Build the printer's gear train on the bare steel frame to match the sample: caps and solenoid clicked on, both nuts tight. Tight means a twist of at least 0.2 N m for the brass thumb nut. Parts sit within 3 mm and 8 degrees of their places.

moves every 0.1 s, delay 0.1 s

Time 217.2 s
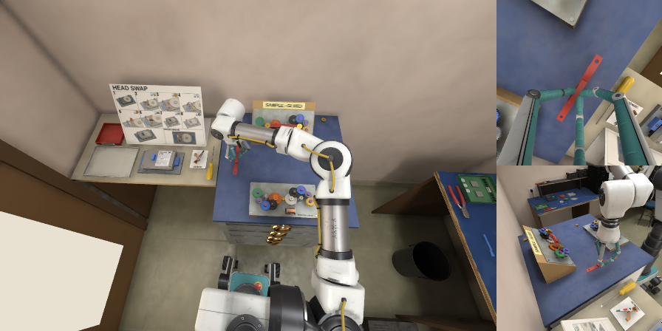C563 R493714372500600500401500513007t500485699i505505698m494504697e562618312

R524494475500522499500t500516495i496488497m503490497
R524493475499522500500
R525494476499522500500i497488497m503489497
R525493476499522500500e522481485
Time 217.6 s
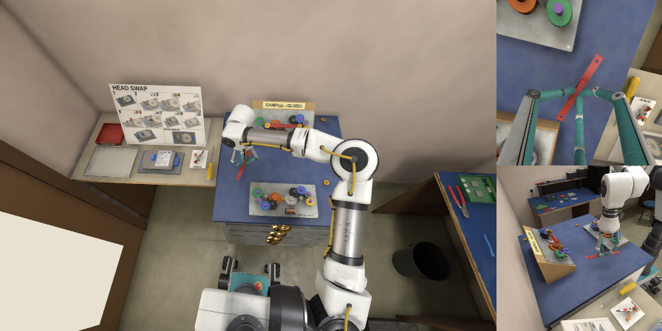C563 R501712363500600500408500540007t500485699i505504698m494504697e572611307

R525494476500522499500
R524493476500522499500
R524494476500522500500
R525494476499522500500
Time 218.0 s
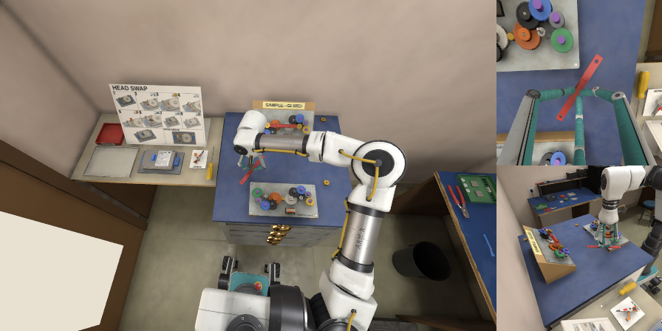C563 R511710355500600501422500563007t500484699i505504698m494504697e579603301

R525494475499521500500e519484481
R525493475499521500500
R524493475500522500500
R524493476500522500500t500517494m502489497
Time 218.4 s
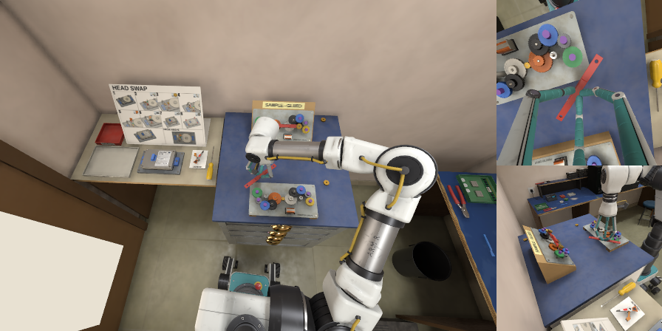C563 R520708347500600500442500581007t500484699i505504698m494504697e586597293

R525494476500522499500
R524494476499522499500e516485476
R525494475499522499500e519489477
R524494476499522500500e527497479
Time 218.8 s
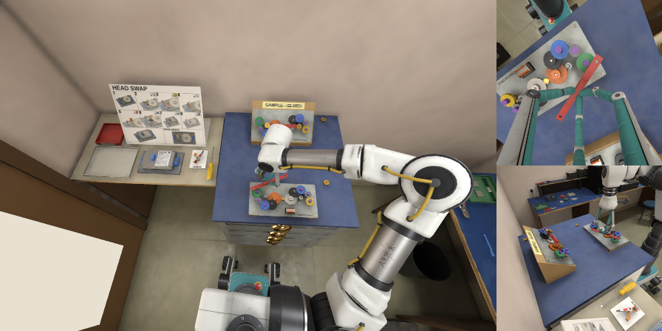C563 R529706338500600500466500594007t500484699i505504698m493504697e592591284

R525495476500522500500e534504480
R524497476500521500500e537511483
R521501478499520499500e536516487
R517506482499517499500e531519492
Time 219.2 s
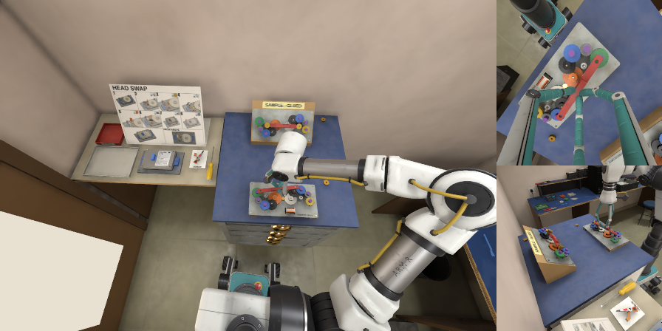C563 R538705330500600500492500600007t500484699i505504698m493504697e604594278

R510507489499511499500e521514496
R504503495
hold
hold
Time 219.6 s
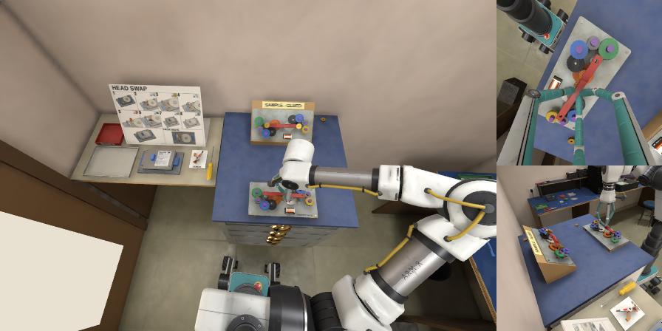C563 R541707327500600499504501600007t500484699i505504698m493504697e608597277

hold
R499499499501500500500
hold
hold
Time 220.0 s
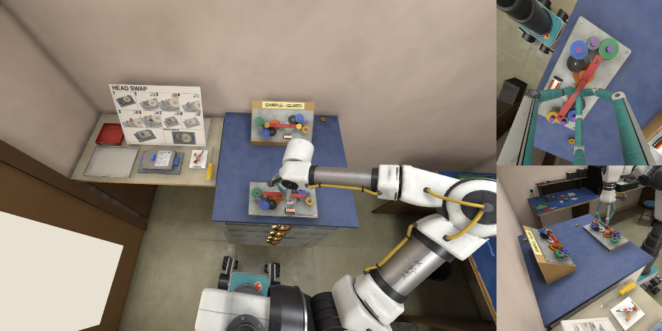C563 R541707327500600500504500600007t500484699i505504698m493504697e608597277

R498500499500498500500
R498500499500497500500
R499501499
R499501499
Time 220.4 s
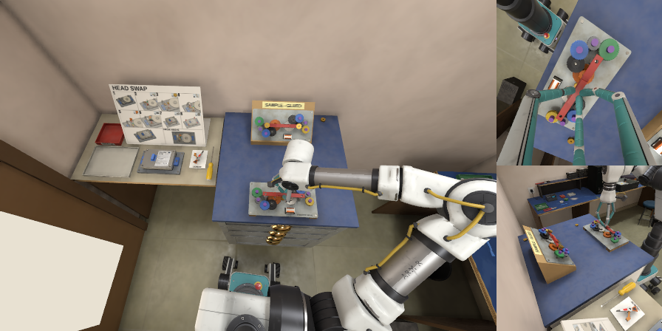C563 R541707327500600500502500600007t500484699i505504698m493504697e608597277

R499503499
R499504499
R499505499t500518494m502490498
R499506499
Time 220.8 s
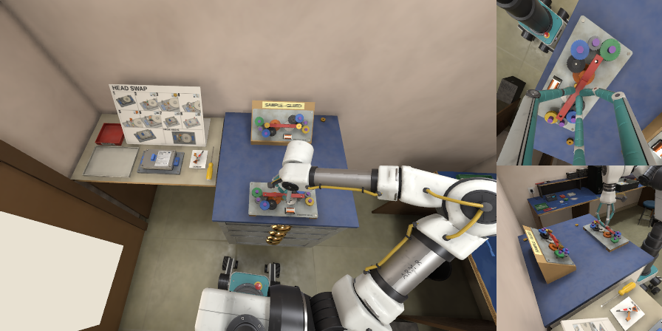C563 R541709327500600500502500600007t500484699i505504698m493504697e608598278

R499507499
R499507499
R499505499
R499503499
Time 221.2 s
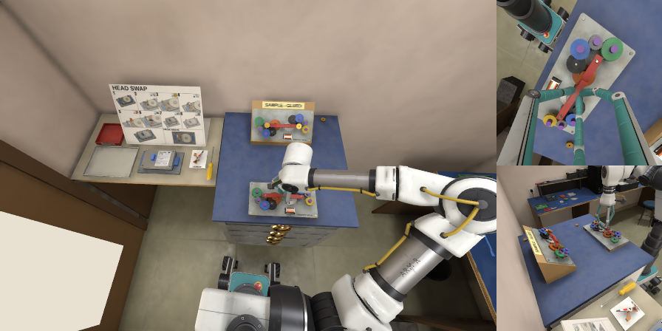C563 R541711327500600500502500600007t500485699i505504698m493504698e608599279

hold
hold
hold
R499501500
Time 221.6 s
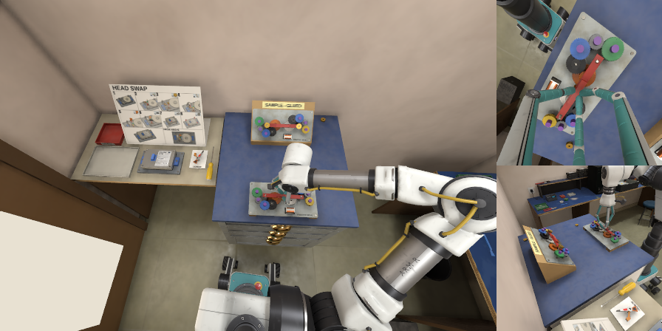C563 R541712327500600500502500600007t500485699i505504698m493504698e608599279

hold
R498500500
hold
R498500499
R498501498
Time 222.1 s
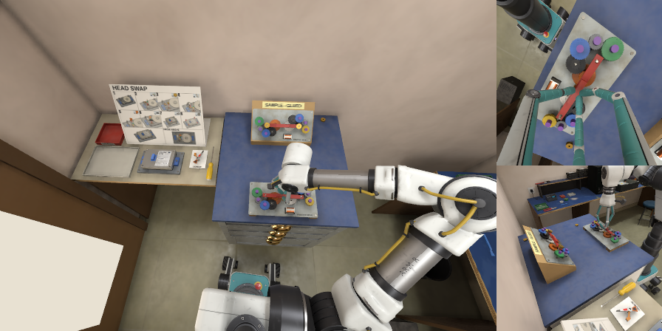C563 R541712327500600500502500600007t500484699i505504697m493504698e608599279

R499501498
R500501498
R500500499
R500501500
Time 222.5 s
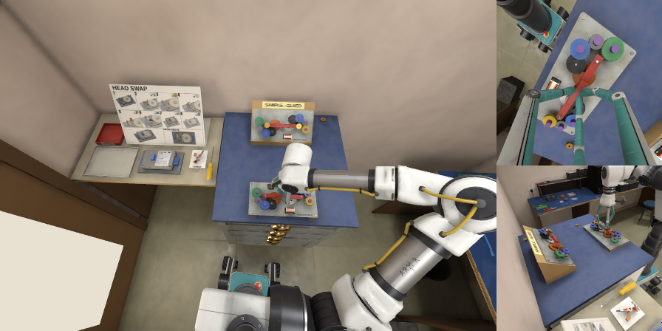C563 R541712327500600500502500600007t500485699i505504698m493504698e609599279

hold
R499501500
Rt500518493i498489497
R498501499
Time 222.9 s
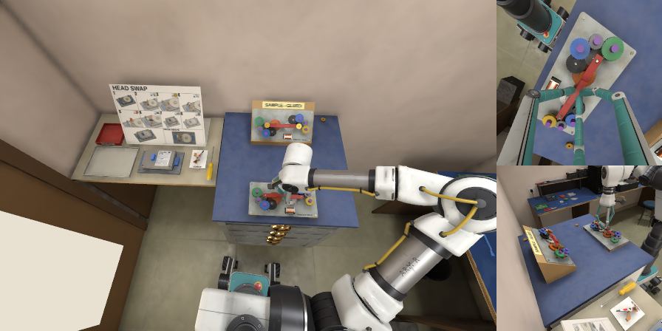C563 R541712327500600500502500600007t500484699i505504697m493504698e609599279

hold
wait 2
R498500498
hold
R499500498
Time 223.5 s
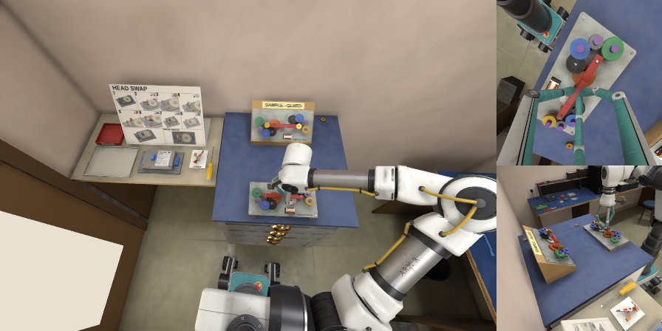C563 R541712327500600500502500600007t500485699i505504697m493504698e608599279

hold
R500499499
R500499500
R499499501
